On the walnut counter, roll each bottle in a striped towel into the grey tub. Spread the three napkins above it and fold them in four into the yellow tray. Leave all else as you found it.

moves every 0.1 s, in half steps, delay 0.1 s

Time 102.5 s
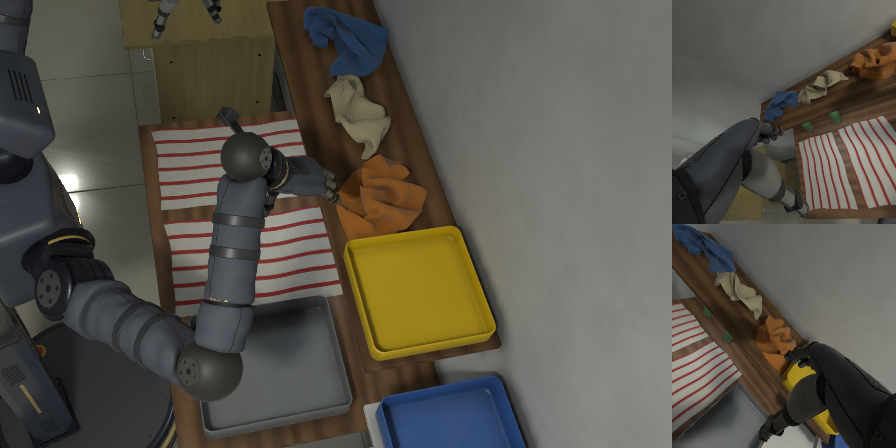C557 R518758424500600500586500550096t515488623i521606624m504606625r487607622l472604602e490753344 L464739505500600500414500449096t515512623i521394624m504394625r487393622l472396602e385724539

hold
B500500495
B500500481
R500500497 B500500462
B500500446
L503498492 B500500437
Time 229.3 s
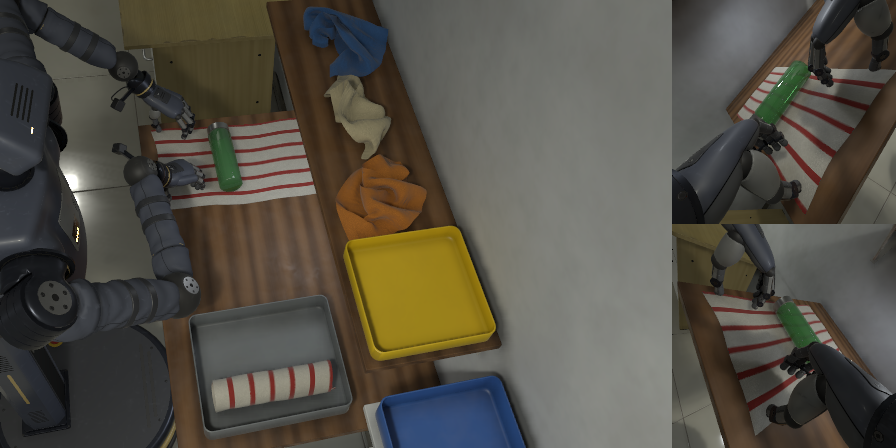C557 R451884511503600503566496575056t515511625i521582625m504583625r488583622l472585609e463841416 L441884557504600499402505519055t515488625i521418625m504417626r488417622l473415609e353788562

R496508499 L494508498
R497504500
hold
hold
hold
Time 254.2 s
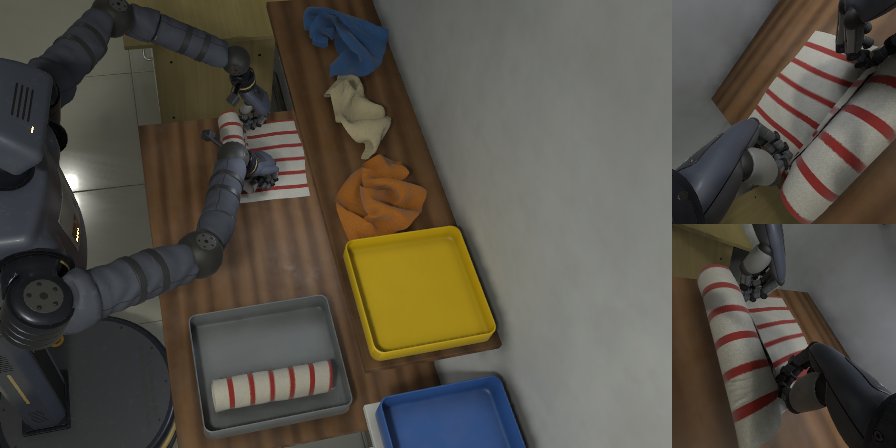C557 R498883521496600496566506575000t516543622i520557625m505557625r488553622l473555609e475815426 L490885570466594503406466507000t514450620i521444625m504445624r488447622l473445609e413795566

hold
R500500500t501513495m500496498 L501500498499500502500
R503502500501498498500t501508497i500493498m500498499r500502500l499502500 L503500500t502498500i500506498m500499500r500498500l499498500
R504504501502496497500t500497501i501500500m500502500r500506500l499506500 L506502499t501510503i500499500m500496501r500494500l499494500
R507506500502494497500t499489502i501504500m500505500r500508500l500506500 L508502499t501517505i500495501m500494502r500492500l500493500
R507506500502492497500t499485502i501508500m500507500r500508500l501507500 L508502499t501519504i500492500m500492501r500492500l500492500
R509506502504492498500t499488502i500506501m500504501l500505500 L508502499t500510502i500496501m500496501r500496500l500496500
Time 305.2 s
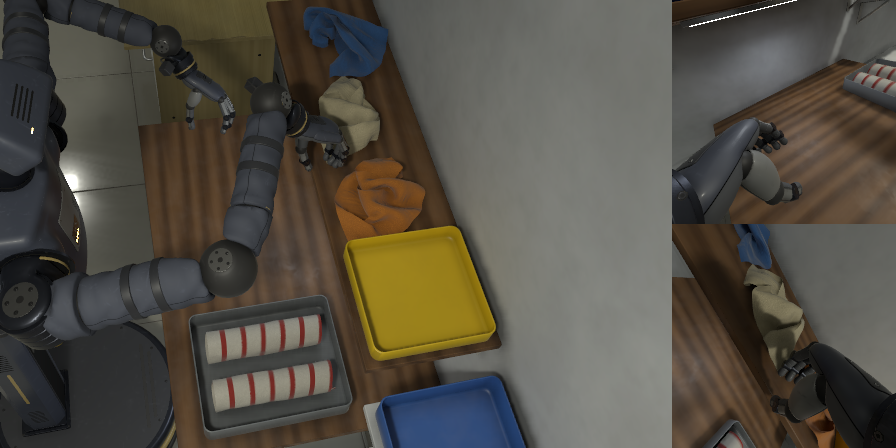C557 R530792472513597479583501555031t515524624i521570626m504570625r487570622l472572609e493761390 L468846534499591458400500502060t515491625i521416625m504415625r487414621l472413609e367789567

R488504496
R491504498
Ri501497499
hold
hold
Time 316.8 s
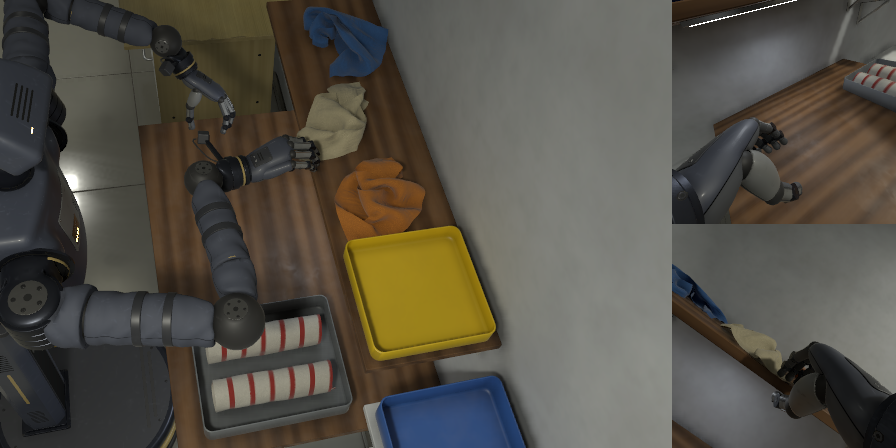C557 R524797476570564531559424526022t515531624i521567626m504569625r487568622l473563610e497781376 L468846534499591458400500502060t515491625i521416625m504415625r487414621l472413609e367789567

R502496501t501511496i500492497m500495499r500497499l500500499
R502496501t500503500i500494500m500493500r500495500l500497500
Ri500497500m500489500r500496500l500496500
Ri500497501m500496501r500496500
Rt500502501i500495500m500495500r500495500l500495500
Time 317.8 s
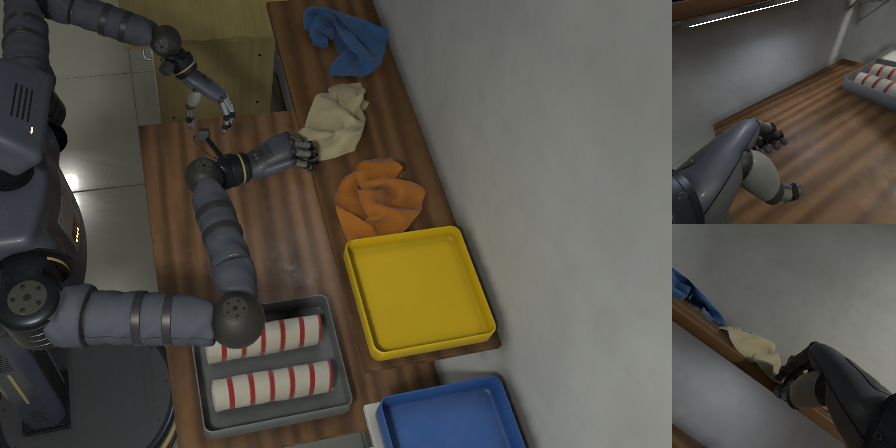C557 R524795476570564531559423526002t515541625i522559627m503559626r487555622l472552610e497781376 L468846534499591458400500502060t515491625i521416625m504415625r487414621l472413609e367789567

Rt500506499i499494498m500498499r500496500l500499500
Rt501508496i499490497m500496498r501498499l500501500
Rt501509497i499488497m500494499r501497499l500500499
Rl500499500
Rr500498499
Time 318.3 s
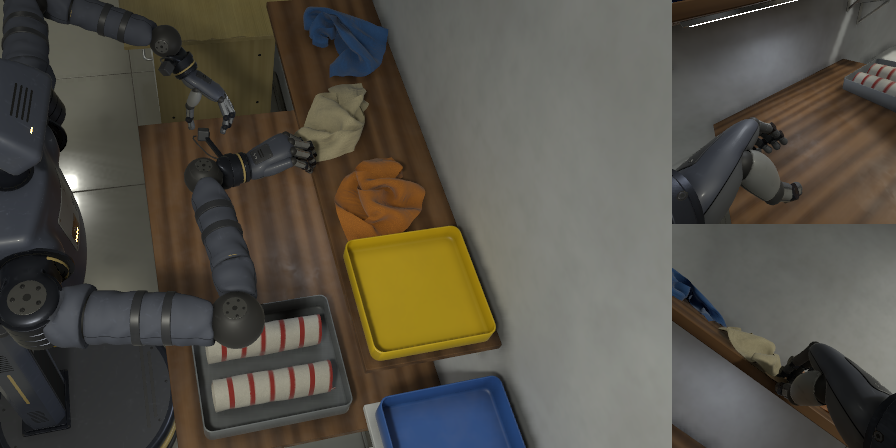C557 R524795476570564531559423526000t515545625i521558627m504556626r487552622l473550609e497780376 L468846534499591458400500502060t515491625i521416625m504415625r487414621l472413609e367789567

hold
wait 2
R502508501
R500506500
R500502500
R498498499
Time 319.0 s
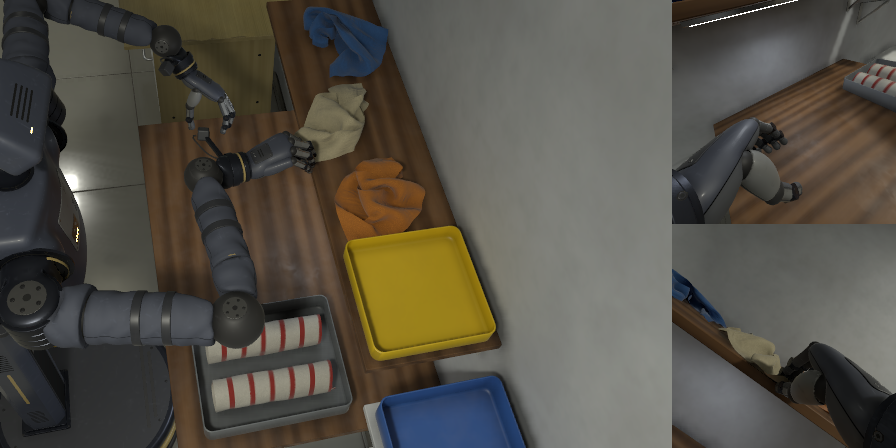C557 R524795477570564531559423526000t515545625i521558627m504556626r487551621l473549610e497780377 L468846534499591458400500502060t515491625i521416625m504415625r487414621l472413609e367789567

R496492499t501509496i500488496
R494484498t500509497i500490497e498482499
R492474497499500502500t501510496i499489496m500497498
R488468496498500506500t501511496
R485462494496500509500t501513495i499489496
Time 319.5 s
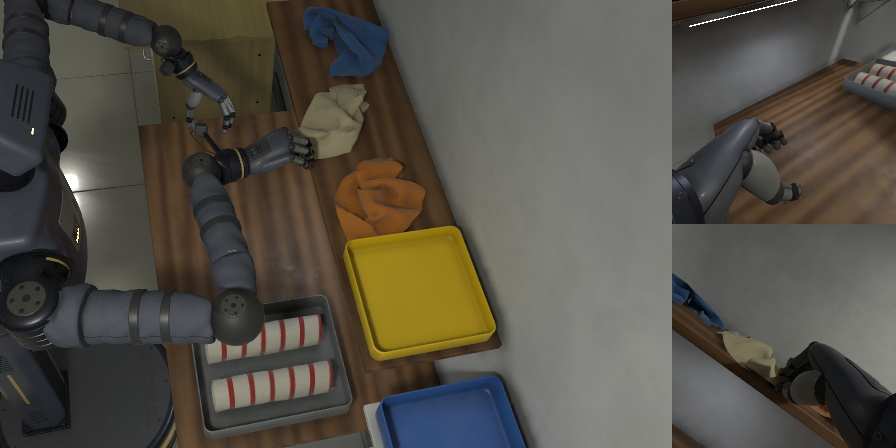C557 R522790476568566530561425527000t515545624i521556627m504554625r487551621l473549610e497776376 L468846534499591458400500502060t515491625i521416625m504415625r487414621l472413609e367789567

R482456494493500512500t501514495i499488496
R478448493493500517500t501515495m501497499
R475444494492500521500t501516494i498487495r500499500e490452503
R474440491489500524500t501517493i498486495m500496498
R474438491489500524500t502518493
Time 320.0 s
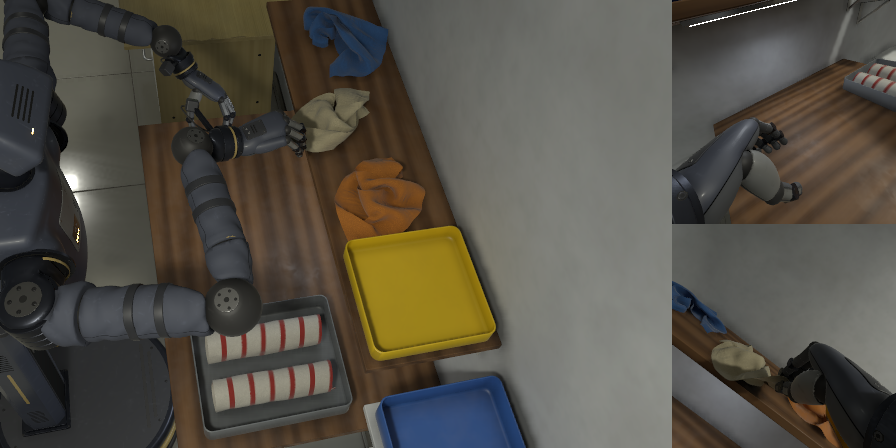C557 R516777474556579525572438532000t515546624i521556627m504554625r487550621l473549610e495766377 L468847534499591458400500502060t515491625i521416625m504415625r487414621l472413609e367789567

R472440491489500524500t502518492i499485494r500499500
R470444490489500524500t502520492i499484494m501495498
R468450489488502526500t502521491i499483494r501498499
R467456488488504526500t502521490i498483493
R465464487488504526500t502522490i498482493m500495497e483460517
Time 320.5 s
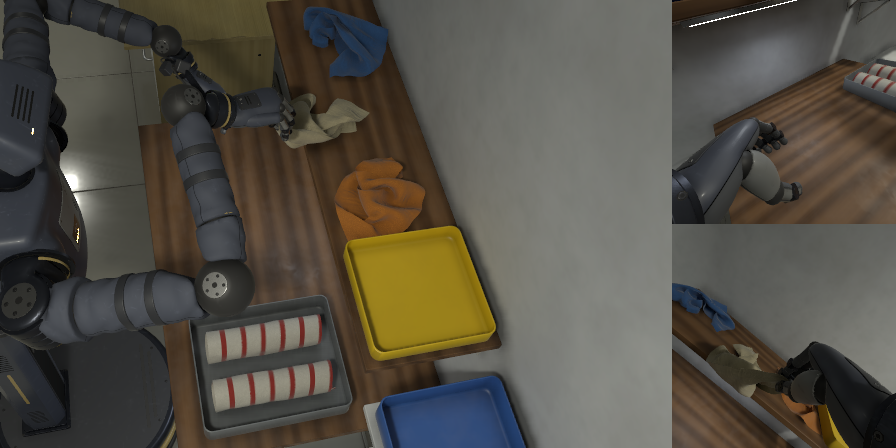C557 R508764471538591517583458536000t515546624i522556627m504554625r488548620l473549610e492757380 L468846534499591458400500502060t515491625i521416625m504415625r487414621l472413609e367789567

R462472487489504529500t503523489i498481492m500494497e480454510
R462480484489506529500t503524488e476452505
R460484483489506529500t504525488i500480492e475452504
R459492485488506526500t505526487m501494497e474458501
R463498485491506523500t505527487i501479491e478464499
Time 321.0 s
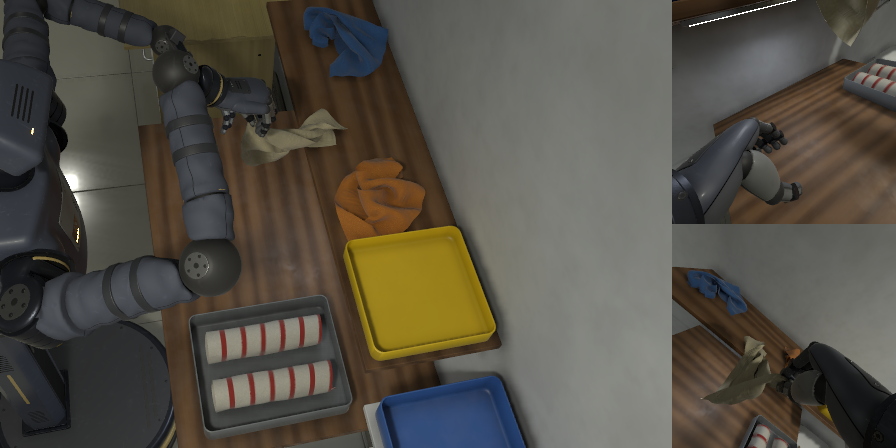C557 R497758467514599506592485535000t515547624i520556627m503553625r488548620l473549610e487746382 L468846534499591458400500502060t515491625i521416625m504415625r487414621l472413609e367789567

R471508489493504520500t504528486i498479491e482472494
R480516490494502515500t504529485i499478490m501493496e486478489
R488530493496502512500i501477490e491486488
R491538496t505530484i500476490m501492496r500499500e500500490
R495544496t505531483e508512493
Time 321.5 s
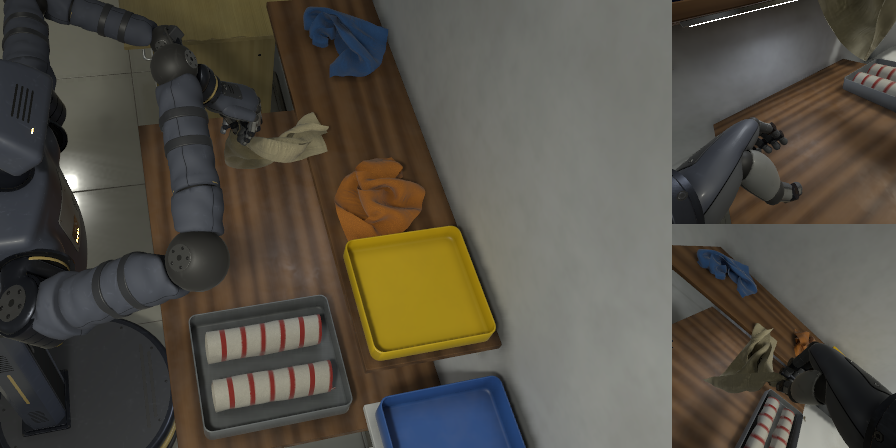C557 R490764464500600500595500533000t515548624i521557627m504554625r488548620l473549610e482739380 L468846534499591458400500502060t515491625i521416625m504415625r487414621l472413609e367789567

R498544499499500502500t504532482i498475489m501491496e511516496
R500538500r500499499
R500528500
R501520498t504532481
R500512500
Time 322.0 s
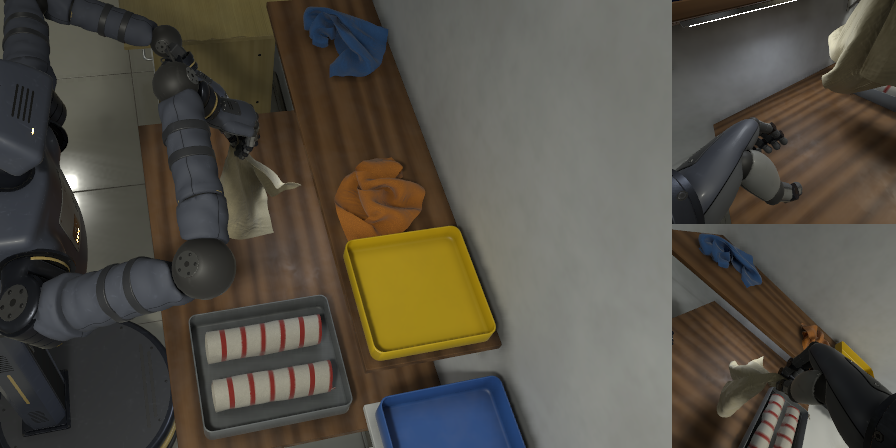C557 R490773464499600499595501533000t515548624i522557627m504553625r488546619l473549610e485742379 L468846534499591458400500502060t515491625i521416625m504415625r487414621l472413609e367789567

hold
hold
hold
hold
hold
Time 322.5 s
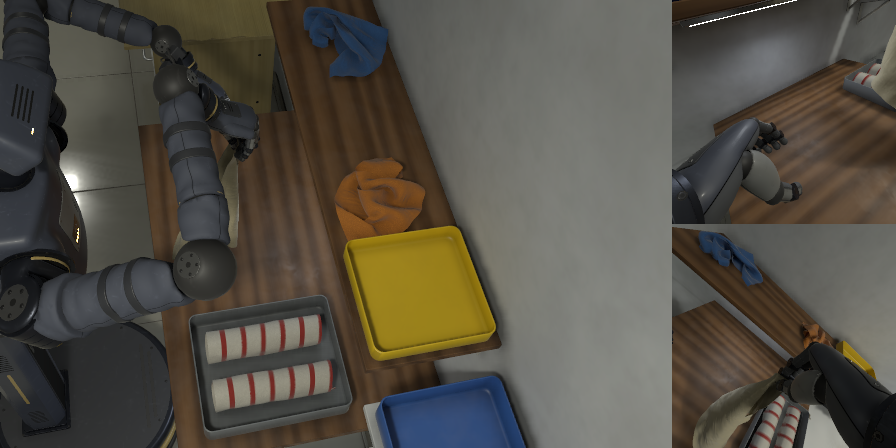C557 R490774464499600499595501533000t515548624i522557627m504553625r488546619l473549610e485743379 L468846534499591458400500502060t515491625i521416625m504415625r487414621l472413609e367789567

hold
hold
hold
hold
hold
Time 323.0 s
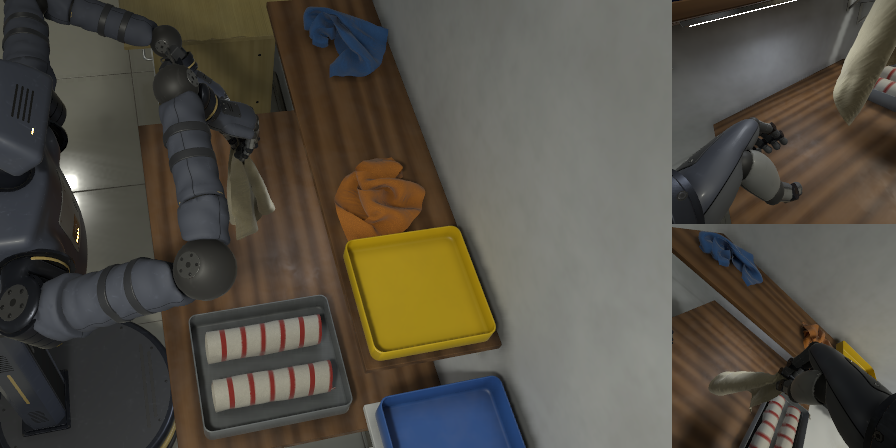C557 R490774464499600499595501533000t515548624i522557627m504553625r488546619l473549610e485743379 L468846534499591458400500502060t515491625i521416625m504415625r487414621l472413609e367789567

hold
hold
hold
hold
hold
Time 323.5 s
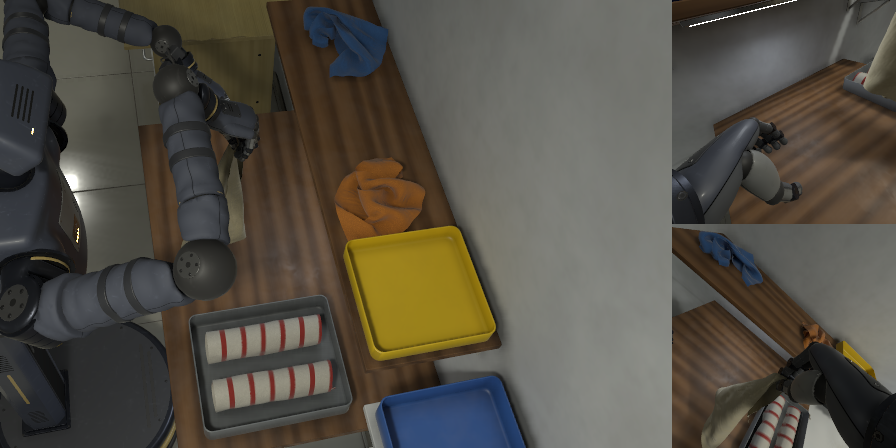C557 R490774464499600499595501533000t515548624i522557627m504553625r488546619l473549610e485743379 L468846534499591458400500502060t515491625i521416625m504415625r487414621l472413609e367789567

hold
hold
hold
hold
hold
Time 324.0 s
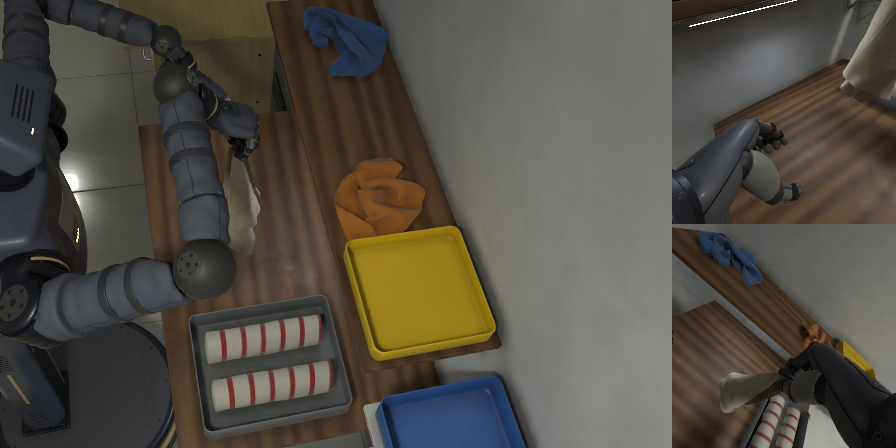C557 R490774464499600499595501533000t515548624i522557627m504553625r488546619l473549610e485743379 L468846534499591458400500502060t515491625i521416625m504415625r487414621l472413609e367789567

hold
hold
hold
hold
hold
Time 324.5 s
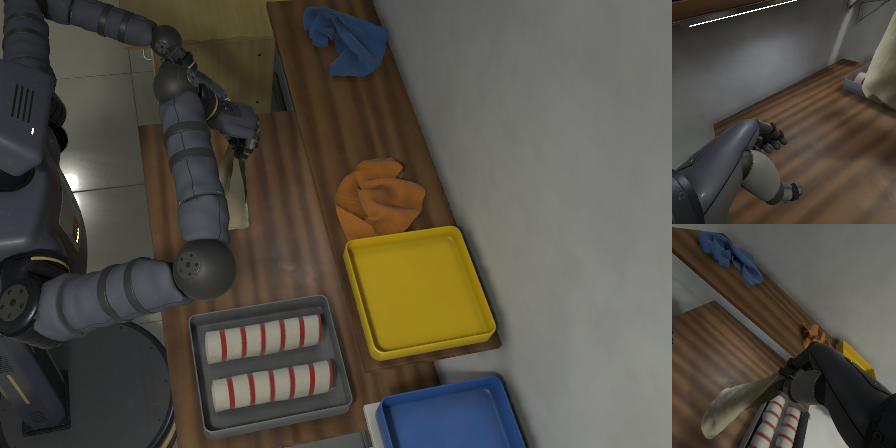C557 R490774464499600499595501533000t515548624i522557627m504553625r488546619l473549610e485743379 L468846534499591458400500502060t515491625i521416625m504415625r487414621l472413609e367789567

hold
hold
hold
hold
hold
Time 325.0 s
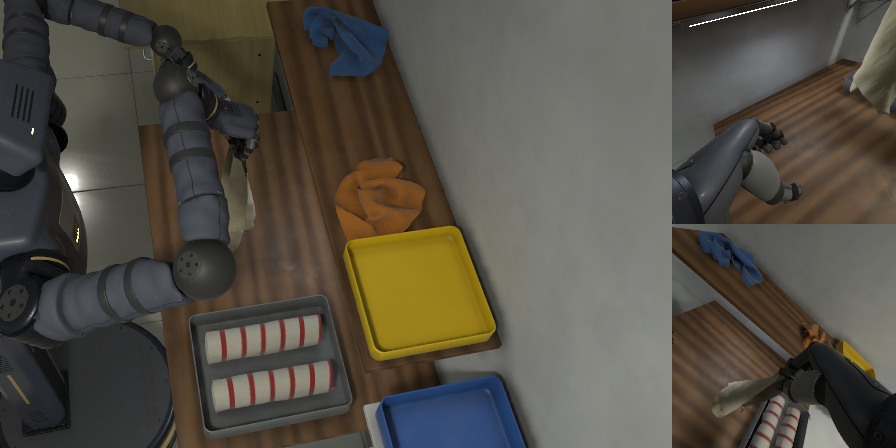C557 R490774464499600499595501533000t515548624i522557627m504553625r488546619l473549610e485743379 L468846534499591458400500502060t515491625i521416625m504415625r487414621l472413609e367789567

hold
hold
hold
hold
hold
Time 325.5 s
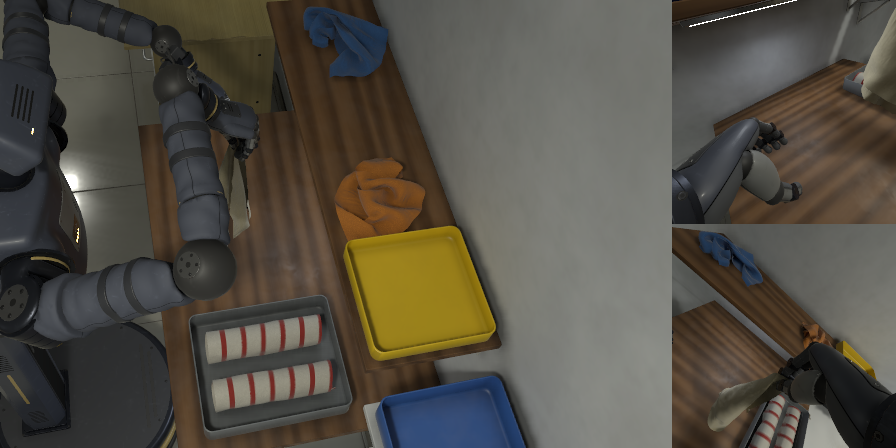C557 R490774464499600499595501533000t515548624i522557627m504553625r488546619l473549610e485743379 L468846534499591458400500502060t515491625i521416625m504415625r487414621l472413609e367789567

hold
hold
hold
hold
hold
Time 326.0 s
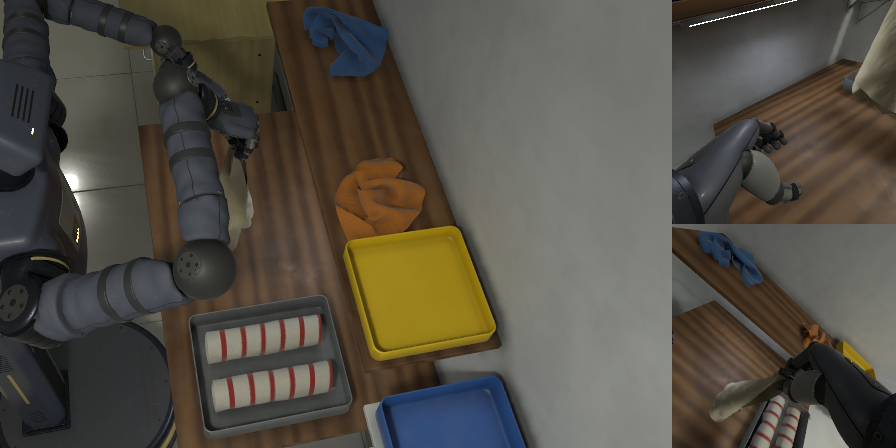C557 R490774464499600499595501533000t515548624i522557627m504553625r488546619l473549610e485743379 L468846534499591458400500502060t515491625i521416625m504415625r487414621l472413609e367789567

hold
hold
hold
hold
hold
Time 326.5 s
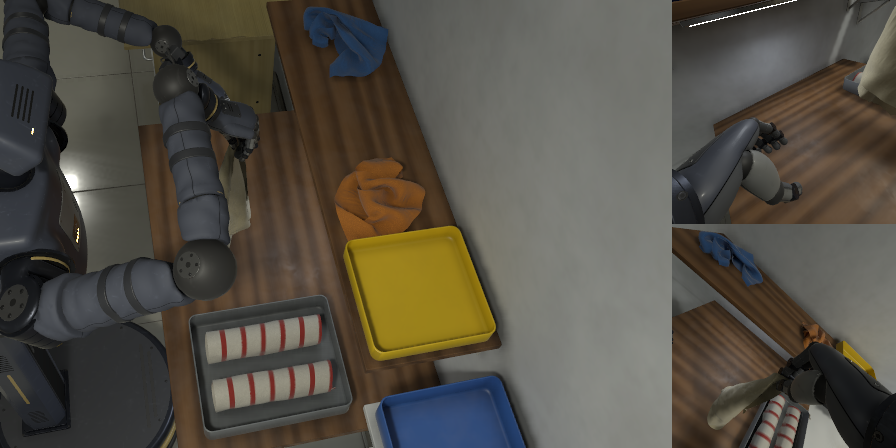C557 R490774464499600499595501533000t515548624i522557627m504553625r488546619l473549610e485743379 L468846534499591458400500502060t515491625i521416625m504415625r487414621l472413609e367789567

hold
hold
hold
hold
hold
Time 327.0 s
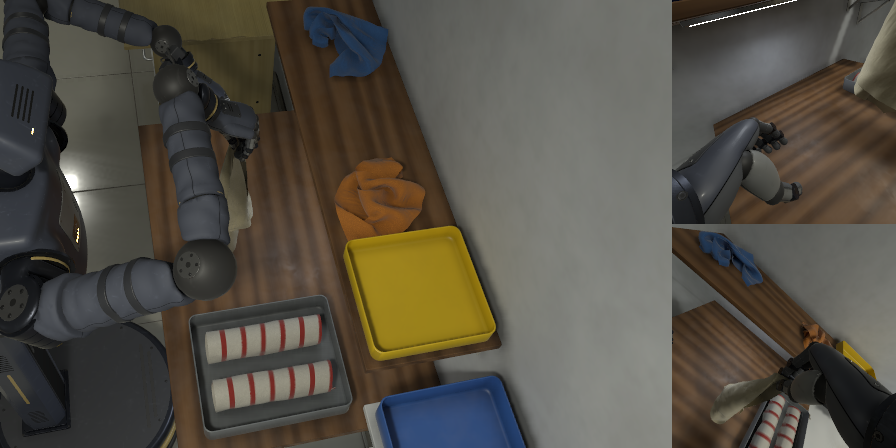C557 R490774464499600499595501533000t515548624i522557627m504553625r488546619l473549610e485743379 L468846534499591458400500502060t515491625i521416625m504415625r487414621l472413609e367789567

hold
hold
hold
hold
hold
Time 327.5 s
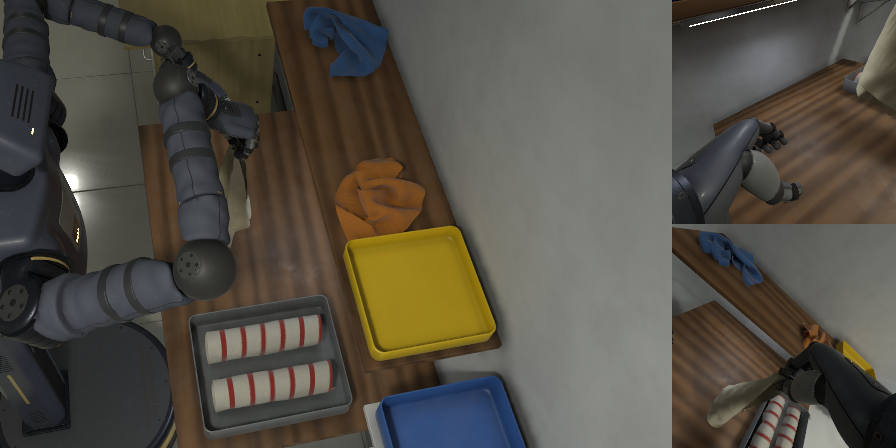C557 R490774464499600499595501533000t515548624i522557627m504553625r488546619l473549610e485743379 L468846534499591458400500502060t515491625i521416625m504415625r487414621l472413609e367789567

hold
hold
hold
hold
hold
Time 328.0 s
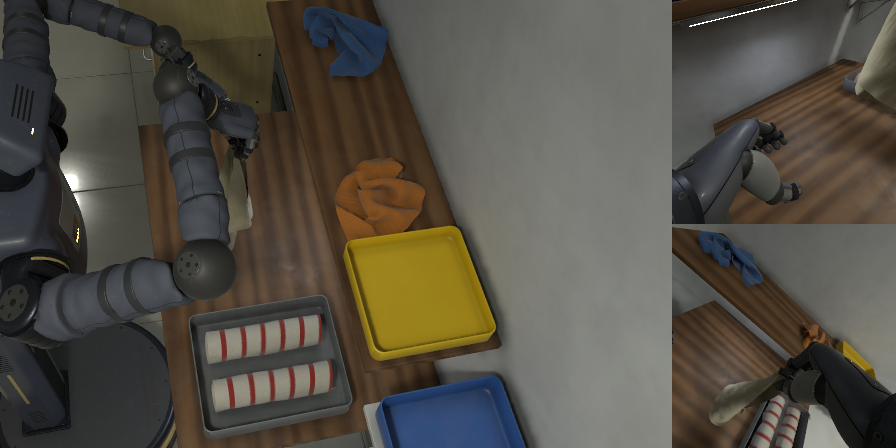C557 R490774464499600499595501533000t515548624i522557627m504553625r488546619l473549610e485743379 L468846534499591458400500502060t515491625i521416625m504415625r487414621l472413609e367789567

hold
hold
hold
hold
hold
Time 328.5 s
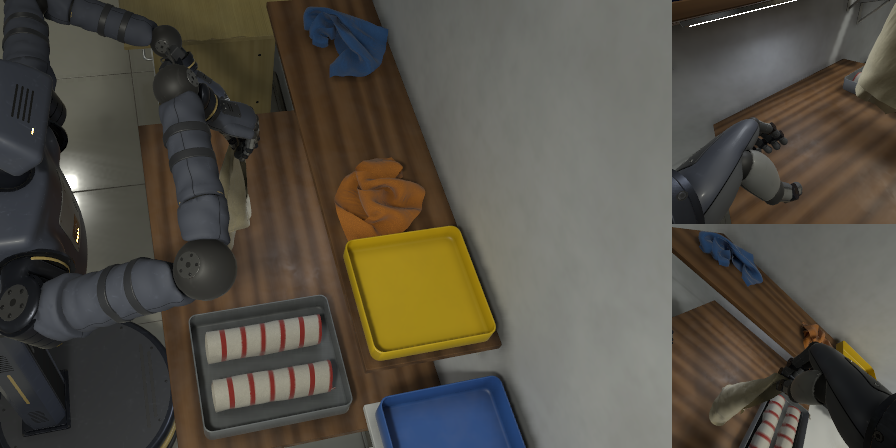C557 R490774464499600499595501533000t515548624i522557627m504553625r488546619l473549610e485743379 L468846534499591458400500502060t515491625i521416625m504415625r487414621l472413609e367789567

hold
hold
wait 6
R501500498500498500500 Lr500501500
R501502498500496500500 L501500498498498499500i500501500l500501500
R503502500500492500500 L504500495496496499500t500499500m500501500
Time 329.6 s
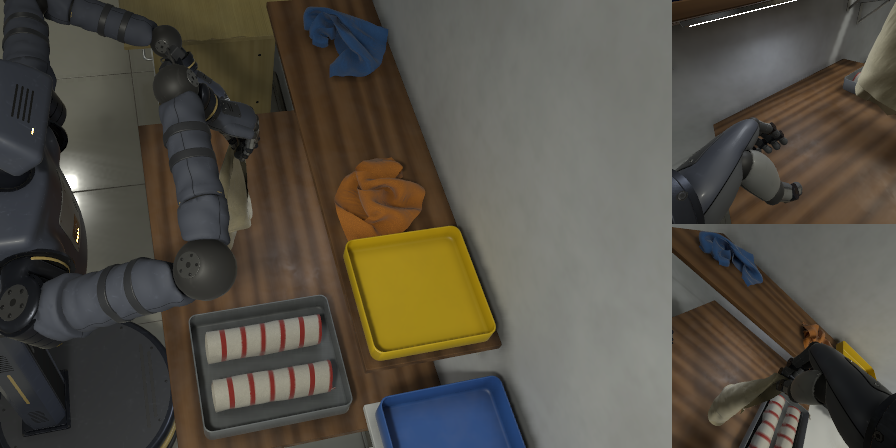C557 R490774464499600499594501534000t515548624i522557627m504553625r488546619l473549610e485743379 L468846534499590457400500502060t515491625i521416625m504415625r487415621l473413609e367789567

R504502501500490500500 L506502492493496500500t500499500r500501500l500501500
R507502500500484500500 L507504490491496498500t500495500i500503500m500502500
R507504500500480500500 L509504492490494497500t500499500i500501500r500502500l500501500
R509504502500478500500 L511504488488494496500t500496500i500503500m500502500
R509504502501476498500 L511504486487494498500t500500499i500501500m500501500l500501500
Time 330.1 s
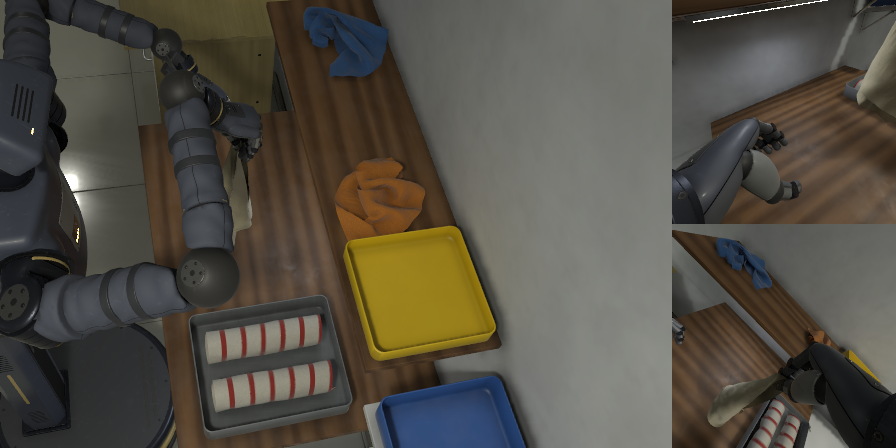C557 R491775465499600499589501546000t515548624i522557627m504553625r488546619l473549610e487746376 L470847532502587451400501498055t515488625i521418625m504417625r487416621l473415609e368789567

R510504503503476500500 L511504486487492498500t500501500
R509504502502476501500 L512504487485492497500t500501500m500501500r500501500l500501500
R509504502500474500500 L511504486485492497500
R509506502500474500500 L511504488485492497500t500499500r500502500l500501500
R510506500500476500500 L510504487485492497500t500495500i500503500m500501500
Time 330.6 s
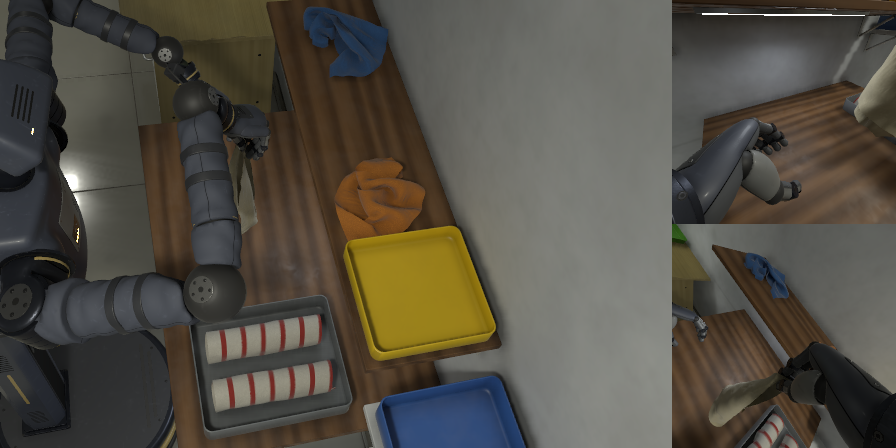C557 R494776465500600499576501565000t515549623i522556627m504553625r488546619l473549610e490752373 L474848527508580440400503491054t515488624i521419625m504419625r487418622l473416609e370789568

R509504502500476500500 L511504486487492498500t500498500i500501500m500502500r500502500l500501500
R509504502500474500500 L511506486487494498500t500496500i500502500
R509504502502474501500 L512506487485494497500t500499500m500501500l499502500
R510504503502474501500e506516489 L511504488484492498500t500501500r500501500
R512506501500476500500 L511504486484492498500t500499500m500501500r500501500
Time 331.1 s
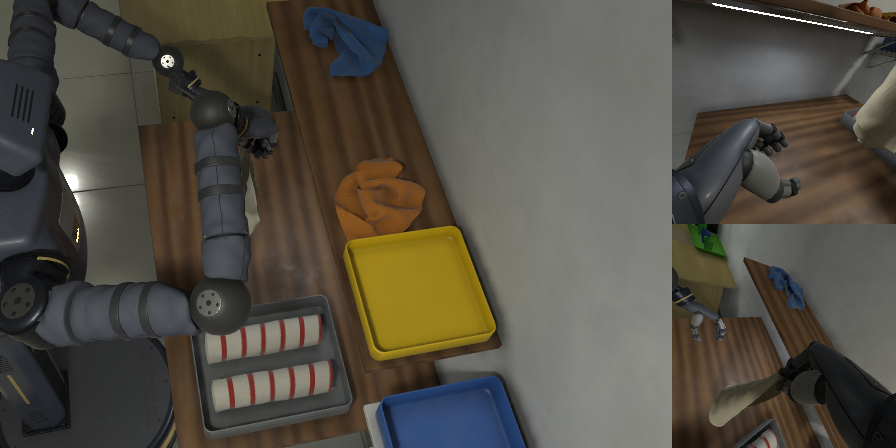C557 R496777466499600500559501581000t515549623i522556627m504553625r488546619l473549610e492757371 L477849524514571431401504484048t515484624i521421625m504420625r487420622l473418609e373789569

R509506502501476498500 L511504486487492498500t500501500r500501500
R509504502501474498500m501491495 L511506486487492498500t500499500r500502500l500501500
R509504502500474500500 L511504486485492497500i500501500m500501500
R509504502500476500500t505531482 L510506487487492498500r500501500
R506504502500486500500 L506504492
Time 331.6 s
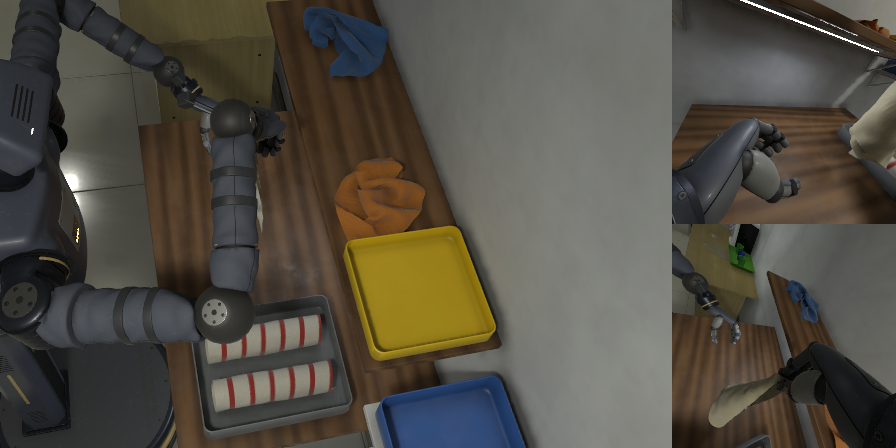C557 R499779466500600500539500592000t515549623i522556627m504554625r488546619l473549610e494762370 L480850520521560423403503476047t515484624i521422625m504422625r487422622l472420609e377789569

hold
Re502500501 L500498500498500499500e496510499
Le494510498
hold
R500498500
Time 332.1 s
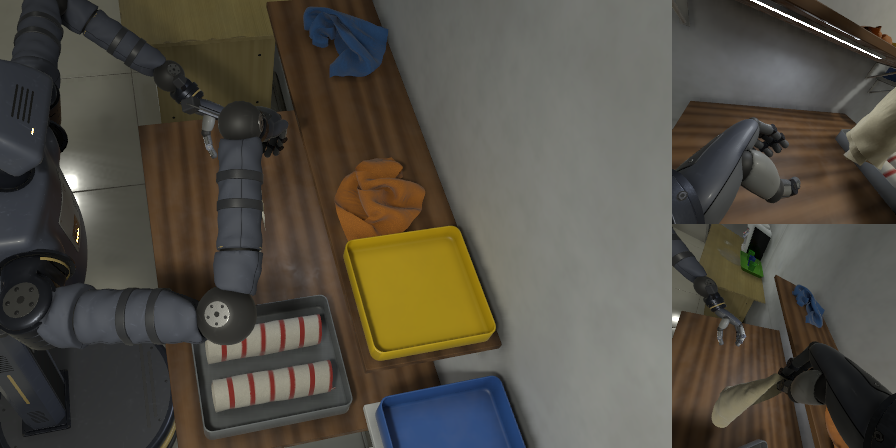C557 R499779467500600500535500594000t514549623i522556627m504554625r488546619l473549610e494763370 L481850519522558422403503475047t515484624i521422625m504422625r487422622l472420609e377790569

Le498502499
Re502500501 Le494510498
L498500499
hold
hold
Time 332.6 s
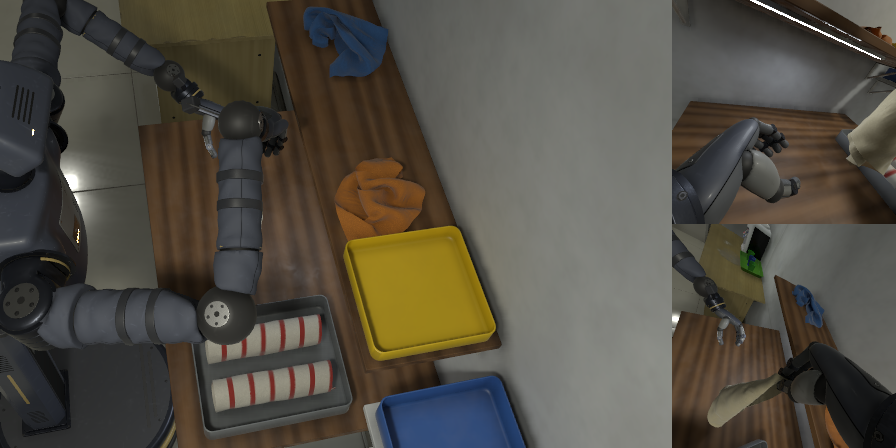C557 R499779467500600500535500594000t514549623i522556627m504554625r488546619l473549610e494763371 L481850519522559422403503475047t515484624i521422625m504422625r487422622l472420609e376791569

Re502500501 Le496508499
hold
hold
Re502500501 Le496510499
hold
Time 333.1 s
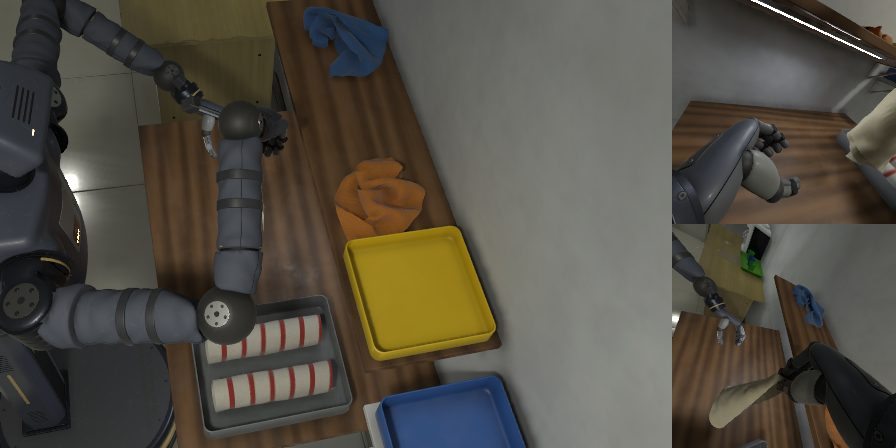C557 R499779467500600500535500594000t514549623i522556627m504554625r488546619l473549610e494763371 L481850519522558422403503475047t515484624i521422625m504422625r487422622l472420609e376793569

hold
Le495508496
Le492514497
hold
Le495516496
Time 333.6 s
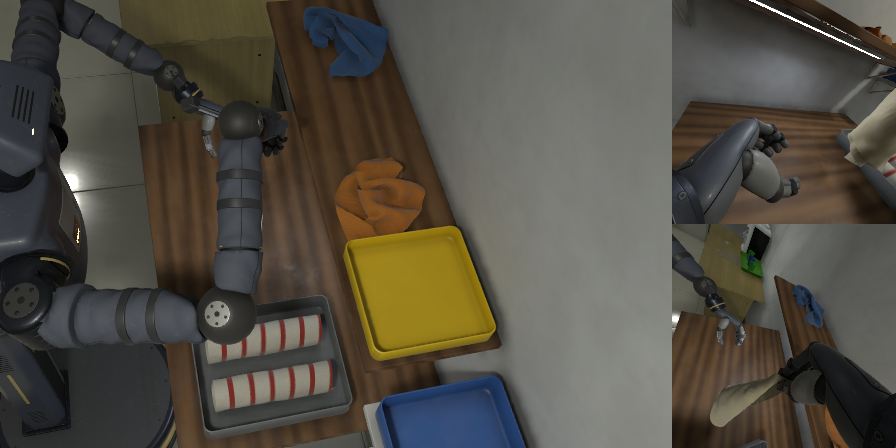C557 R499779467500600500535500594000t514549623i522556627m504554625r488546619l473549610e494763371 L481850519522558422403503475047t515484624i521422625m504422625r487422622l472420609e374795568

hold
Le491520496
L501498498e489526494
R500500500500494500500 L501502496497500500500i500501500m500501500l500501500e490532493
R504502501500484500500 L507502490491496498500e493534492
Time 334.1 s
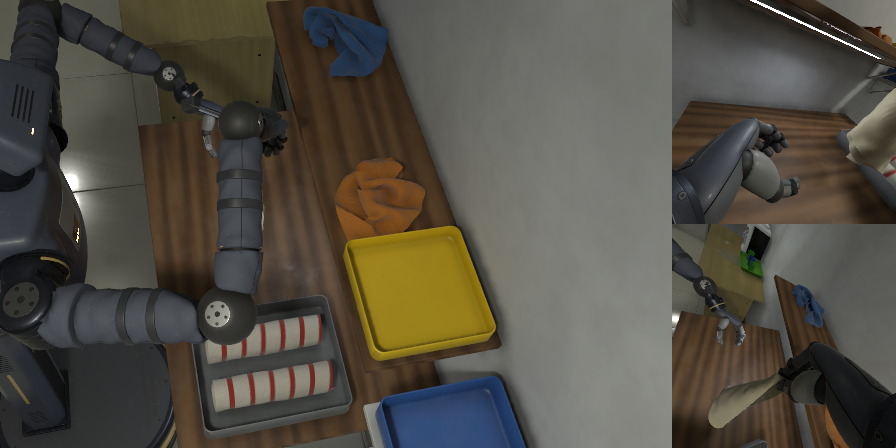C557 R499779467500600500535500594000t514549623i522556627m504554625r488546619l473549610e494763371 L481850519522559422403503475047t515484624i521422625m504422625r487422622l472420609e372799567

R509504502500478500500 L510504487487494498500t500497500i500501500r500501500l500501500e496536492
R510506503500476500500 L512506487487492498500t500493499i500503499m500502499l500501500e497538490
R510506503500474500500 L512506487487492498500t500498500i500501500m500501500r500502500l500502500e499532492
R509504502502474501500 L511506486485492497500t500501500i500501500m500501500
R509504502502476501500 L511506486485492497500t500502500m500501500
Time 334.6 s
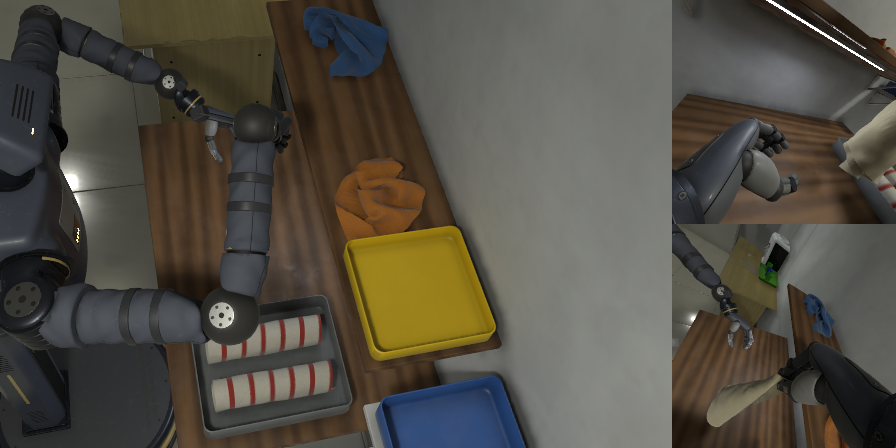C557 R501780467500600500517500599000t514549623i522556627m504554625r488546619l473549610e495766372 L483851516527550418405502469040t515479624i521425625m504424625r487423622l472421609e372809565

R507504500500478500500 L508504486487494498500t500501500m500501500r500501500
R507504500500480500500 L507504488490494497500t500498500l500501500
R507502500500484500500 L507504490491494498500t500493500i500503500m500501500
R504502501500488500500 L506502492494496498500t500499500i500501500
R502502501500492500500 L504500495496498499500t500502500
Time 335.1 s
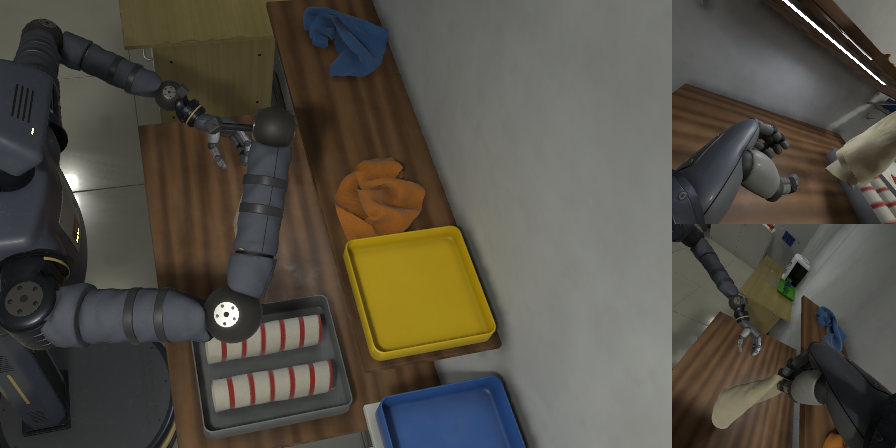C557 R504781468500600500497500600000t514549623i522555627m504554625r488546619l473549610e496770375 L486852512534539414407500463037t515477624i521426625m504425625r487425622l472423609e371817562

R500502500500496500500
hold
hold
hold
hold
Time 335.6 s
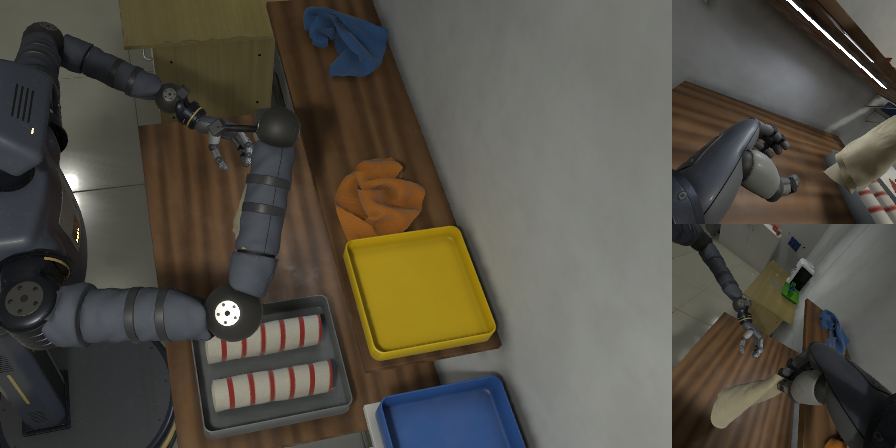C557 R504781468500600500494500600000t514549623i522555627m504554625r488546619l473549610e496771375 L486852512535538414407500463040t515481624i521426625m504426625r487425622l472423609e372817562

hold
hold
hold
hold
hold
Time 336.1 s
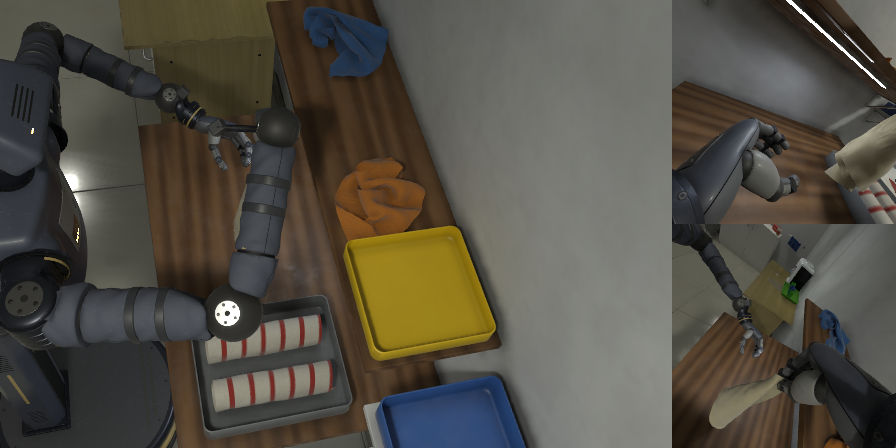C557 R504781468500600500494500600000t514549623i522555627m504554625r488546619l473549610e496771375 L486852512535538414407500463040t515481624i521426625m504426625r487425622l472423609e372817562

hold
hold
hold
hold
hold
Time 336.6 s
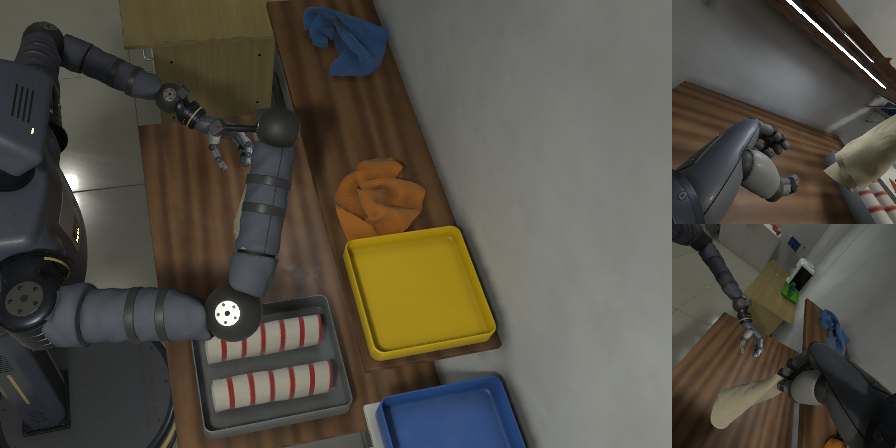C557 R504781468500600500494500600000t514549623i522555627m504554625r488546619l473549610e496770375 L486852512535538414407500463040t515481624i521426625m504426625r487425622l472423609e372817562

hold
hold
hold
hold
hold
hold
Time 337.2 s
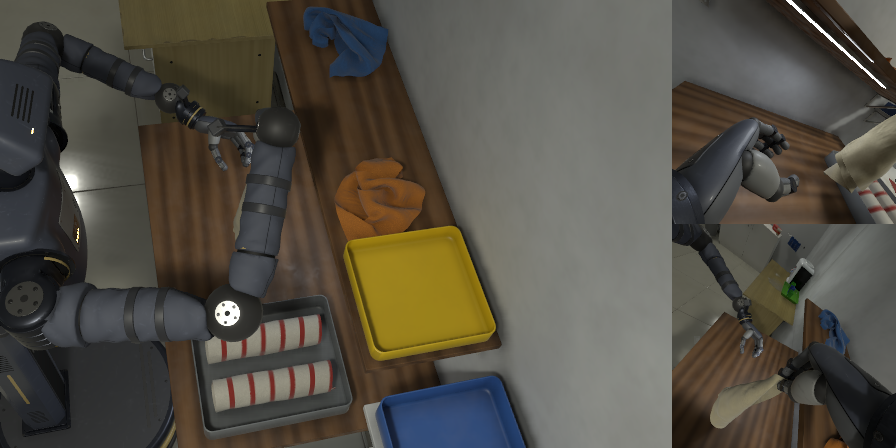C557 R504781468500600500494500600000t514549623i522555627m504554625r488546619l473549610e496770375 L486852512535538414407500463040t515481624i521426625m504426625r487425622l472423609e372817562

hold
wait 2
R500498500500498497500
R500498500499498494500
R498500499500500490500
R497500498502500487500
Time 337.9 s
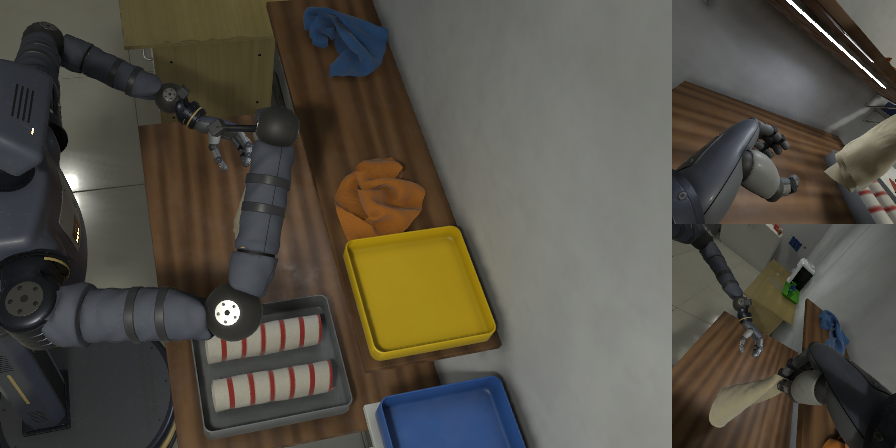C557 R504781468501600500493500600000t514549623i522555627m504554625r488546619l473549610e496770375 L486852512535538414407500463040t515481624i521426625m504426625r487425622l472423609e372817562

R496500499501500481500
R496500499502500477500e496486485
R496500499503500472500
R496500499503500470500
R494500498503500470500
